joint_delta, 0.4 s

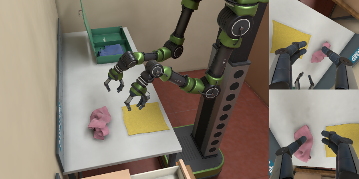R joints -22 11 93 -21 -60 -152, 602 -58 953, 14 0 -99, -99 5 -14, 40, tips 0 -29 145, 12 28 147, -12 28 147. L joints -5 1 122 -17 -76 -160, 534 222 1049, 17 4 -99, 94 29 17, 41, tips 0 29 145, 12 -28 147, -12 -28 147. Torso joints 737. Base. Camera 752 1120 1953, -18 -74 -65, -97 23 1

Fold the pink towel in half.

R522535412515532500503t500499500i500502500m500501500 L454506413451649547502t500501500i500500500m500500500 B500500500
